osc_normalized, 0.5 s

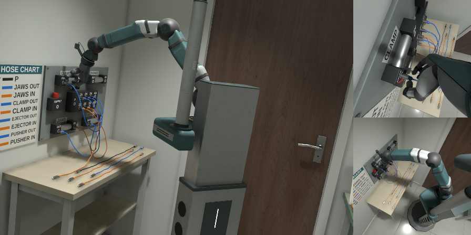R 507 490 379, 1 77 -63, 43 -58 -70, 12, tips 18 28 107, 17 66 108, 7 43 71. Base. Camera -1212 879 602, 85 -50 -18, -48 -86 15

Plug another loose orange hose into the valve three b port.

[-0.033, -0.102, 0.062, -0.002, -0.001, -0.015, 0.76, 0.000, 0.000, 0.000, 0.000, -0.008, 0.000, 0.002, 0.004, 0.006, 0.000, 0.000, 0.000]
